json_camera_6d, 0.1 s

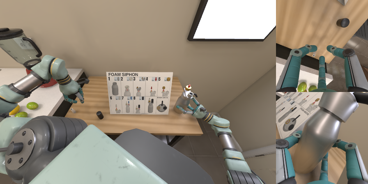R 318 70 656, -71 -52 47, 70 -51 50, 62, tips 0 -62 146, 16 22 142, -18 22 143. L -367 49 578, 1 68 73, 85 38 -37, 32, tips 0 24 147, 20 -12 146, -21 -12 147. Base. Head 33 47. Camera 1424, 0 -68 -73
{"right": {"position": [0.318, 0.070, 0.656], "rotation": [0.023, -0.683, -0.730, 0.703, -0.509, 0.497], "gripper": 0.062, "thumb": [0.000, -0.062, 0.146], "index": [0.016, 0.022, 0.142], "middle": [-0.018, 0.022, 0.143]}, "left": {"position": [-0.367, 0.049, 0.578], "rotation": [0.529, -0.624, 0.575, 0.848, 0.379, -0.370], "gripper": 0.032, "thumb": [0.000, 0.024, 0.147], "index": [0.020, -0.012, 0.146], "middle": [-0.021, -0.012, 0.147]}, "base": [0.000, 0.000, 0.000], "head": [0.571, 0.820]}

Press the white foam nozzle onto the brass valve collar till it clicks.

{"right": {"position": [0.317, 0.070, 0.657], "rotation": [0.023, -0.680, -0.732, 0.703, -0.510, 0.496], "gripper": 0.048, "thumb": [0.000, -0.033, 0.144], "index": [0.018, 0.004, 0.139], "middle": [-0.021, 0.004, 0.141]}, "left": {"position": [-0.440, 0.070, 0.601], "rotation": [0.477, -0.648, 0.594, 0.879, 0.347, -0.326], "gripper": 0.032, "thumb": [0.000, 0.024, 0.147], "index": [0.021, -0.012, 0.147], "middle": [-0.021, -0.012, 0.147]}, "base": [0.000, 0.000, 0.000], "head": [0.570, 0.821]}
